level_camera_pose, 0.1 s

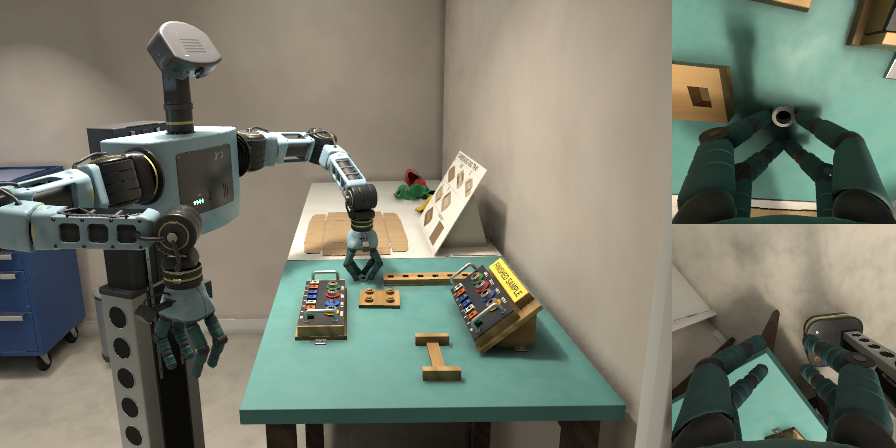R -247 450 844, 0 100 0, -85 0 53, 38, tips 18 -27 131, 19 27 131, -19 26 131, -19 -26 131. L 58 544 1497, 0 99 10, -100 0 -7, 24, tips 19 19 131, 19 -21 131, -19 -7 131, -19 7 131. Base. Camera 561, -1 26 97, 100 3 0
R438612461500600500415500553038t500500500i500500500m500500500r500500500 L515636624500599510400500493024t500500500i500500500m500500500r500500500 B500500500

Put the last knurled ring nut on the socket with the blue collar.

Ri500501500 L515636624500599510400500493006t500496499i500506499m500504498r500496498
